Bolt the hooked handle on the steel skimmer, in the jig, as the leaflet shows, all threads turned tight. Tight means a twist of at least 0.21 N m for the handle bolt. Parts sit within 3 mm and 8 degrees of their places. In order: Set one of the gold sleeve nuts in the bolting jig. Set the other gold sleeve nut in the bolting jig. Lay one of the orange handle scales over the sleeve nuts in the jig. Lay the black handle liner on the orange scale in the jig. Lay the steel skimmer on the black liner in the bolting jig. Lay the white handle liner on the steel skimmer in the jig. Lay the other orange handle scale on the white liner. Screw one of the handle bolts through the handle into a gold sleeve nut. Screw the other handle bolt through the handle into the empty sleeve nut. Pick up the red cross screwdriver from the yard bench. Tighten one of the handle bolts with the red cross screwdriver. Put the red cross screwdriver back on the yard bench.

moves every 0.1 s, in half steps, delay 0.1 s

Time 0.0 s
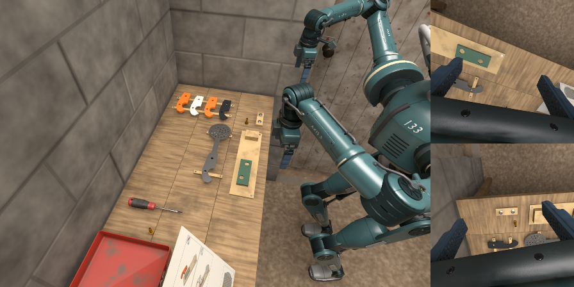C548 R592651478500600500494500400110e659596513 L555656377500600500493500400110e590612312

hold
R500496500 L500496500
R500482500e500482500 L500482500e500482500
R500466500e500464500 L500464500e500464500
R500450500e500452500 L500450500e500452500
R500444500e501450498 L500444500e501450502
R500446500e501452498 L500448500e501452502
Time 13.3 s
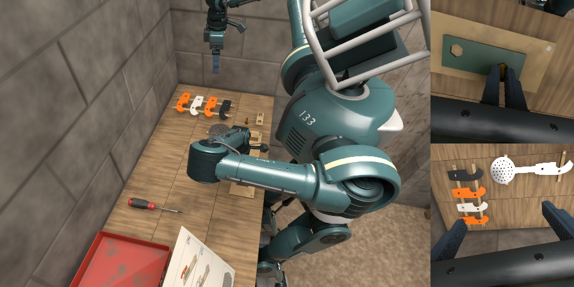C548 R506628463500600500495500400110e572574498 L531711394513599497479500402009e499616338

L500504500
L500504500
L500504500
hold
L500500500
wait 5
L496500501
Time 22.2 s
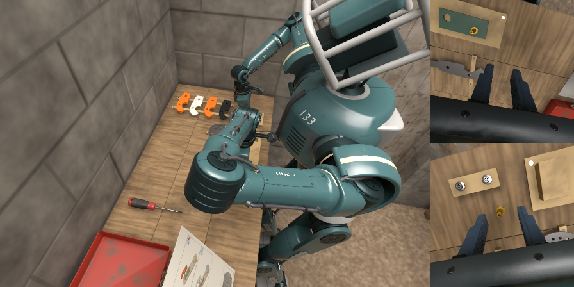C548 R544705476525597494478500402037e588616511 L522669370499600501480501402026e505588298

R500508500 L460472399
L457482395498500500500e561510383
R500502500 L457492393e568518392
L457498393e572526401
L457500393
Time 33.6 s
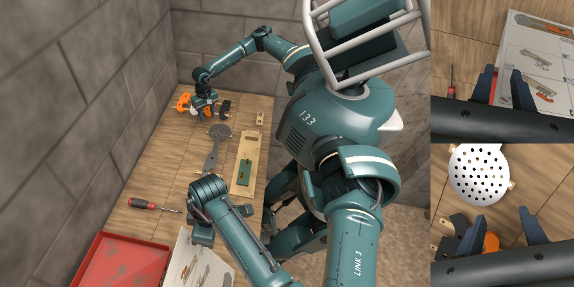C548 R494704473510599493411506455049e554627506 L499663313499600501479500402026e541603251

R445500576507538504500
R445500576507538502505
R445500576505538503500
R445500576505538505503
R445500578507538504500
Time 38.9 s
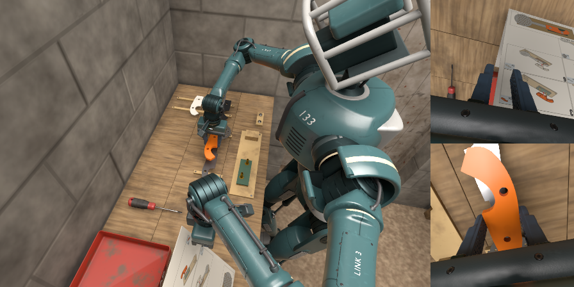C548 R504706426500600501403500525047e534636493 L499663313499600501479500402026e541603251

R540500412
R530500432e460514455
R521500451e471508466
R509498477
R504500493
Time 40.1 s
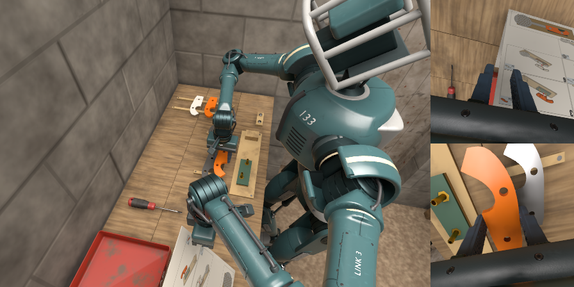C548 R512706410500600500403500524047e527640482 L501664313500600501479500402026e544603250

B460510504
B462509504
B475506503
hold
R496502501500500498500
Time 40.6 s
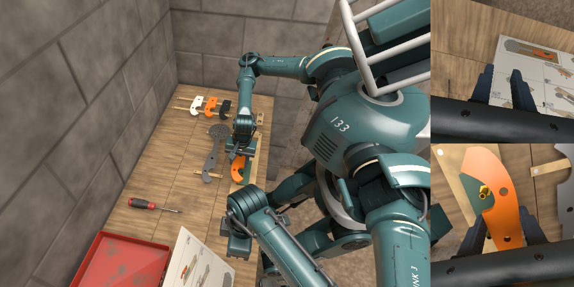C548 R528705404499600501403499523047e541640477 L518663307499600501480500402026e560603245

hold
hold
hold
hold
hold
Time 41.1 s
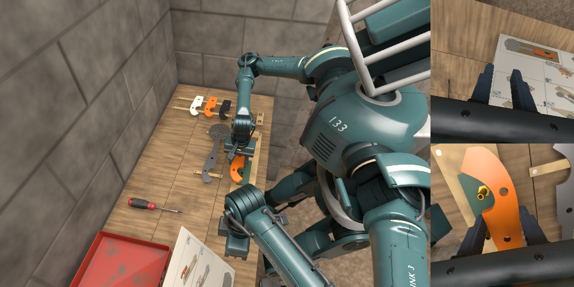C548 R527706404500600500403500523047e540640477 L517663307499600501480500402026e559603245

R516500498
R534500498500502500500
R540502496
R536502497
R524504498
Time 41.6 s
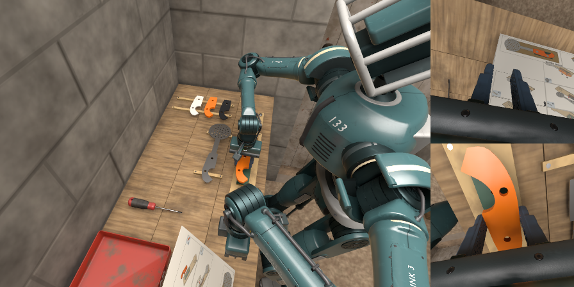C548 R534706404500600500403500524047e541642478 L517663307499600501480500402026e559603245

R512506499
R504506499
R500506500
R500508500
R500510500
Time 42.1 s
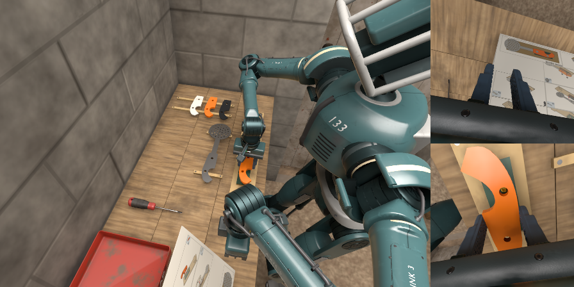C548 R535708404500600501403500524047e542643478 L517663307499600501480500402026e559603245

R500510500
R500508500
hold
hold
R500500500
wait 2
R500504500
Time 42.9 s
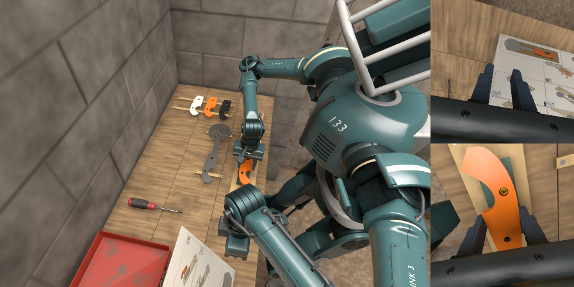C548 R535710404500600501403500524047e542644478 L517663307499600501480500402026e559603245

R500508500
R498508499
R494504499
R498502500
R504500499
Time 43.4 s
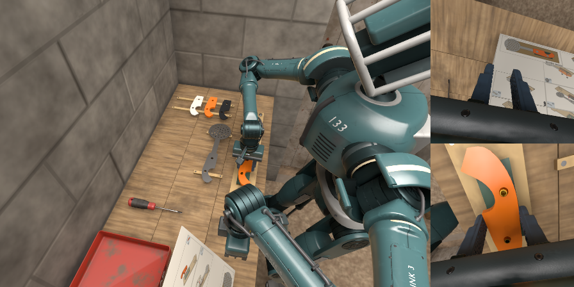C548 R535711404500600500403500524047e542644477 L517663307499600501480500402026e559603245

R510500500
R505500503
R499500506
R496500501
R497500495
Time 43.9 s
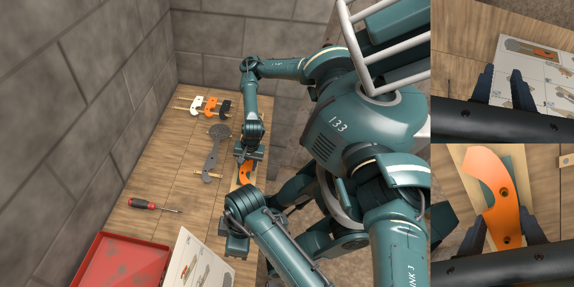C548 R535711404500600500403500524047e543644478 L517663307499600501480500402026e559603245

R498500490
R499500496
R500502502
R501506504
R500508502
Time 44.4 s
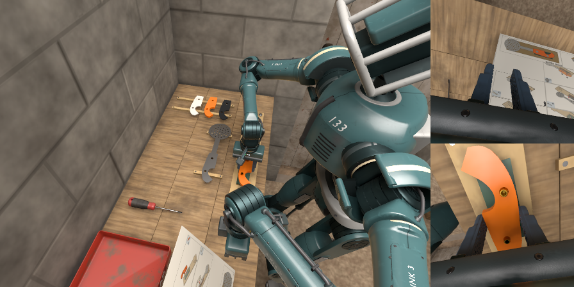C548 R535712403500600501403500524047e542645477 L517663307499600501480500402026e559603245

R500508502
R500508500
R500510500
R500510500
R502510500
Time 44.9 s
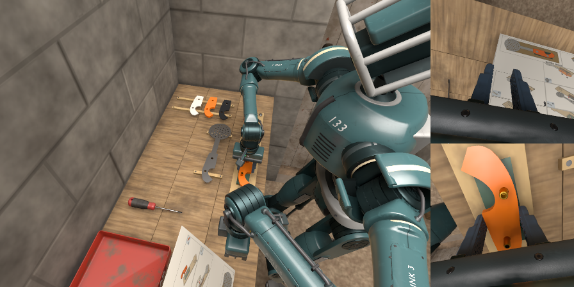C548 R535714404500600501403500524047e543646477 L517663307499600501480500402026e559603245

R500508500
hold
hold
R500500500500500500500
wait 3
R500500500500500500513
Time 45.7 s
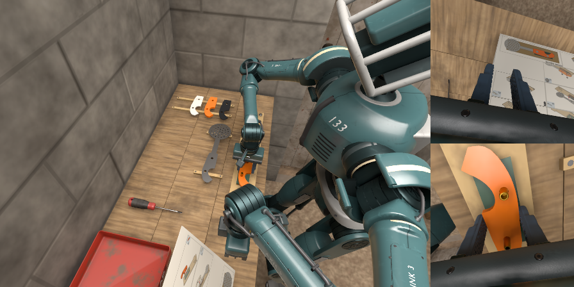C548 R535715404499600501403499524047e543646477 L517663307499600501480500402026e559603245

hold
hold
hold
hold
hold
R500480500500500498500
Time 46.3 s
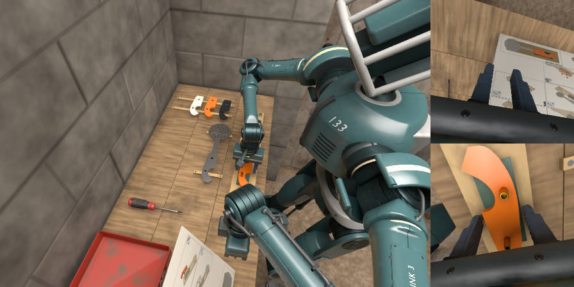C548 R535715404499600501403499524060e543646477 L517663307499600501480500402026e559603245

R499460504
R496450526
R490454554
R486470579
R484490594
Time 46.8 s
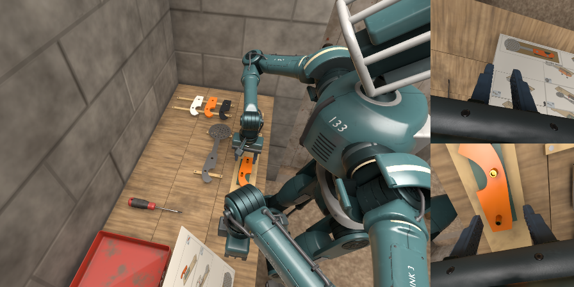C548 R533704413500600501403500524060e548638486 L517663307499600501480501402026e559603245

R484500603
R482502605
R482502605
R481500608500502502500
R482500605
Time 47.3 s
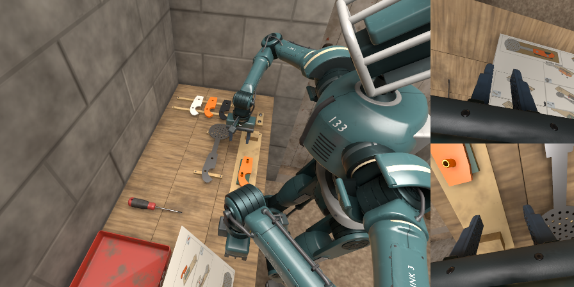C548 R529705441500600500403500525060e569629501 L517663307499600501480501402026e559603245

R483500607
R482502605
R482502605
R482502605
R483500607
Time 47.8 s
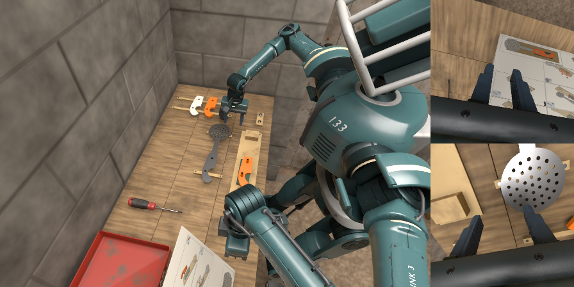C548 R525705468500600500403500525060e584623505 L517663307499600501480501402026e559603245

R483500607
R482500605
R483502601
R483502592
R487500573
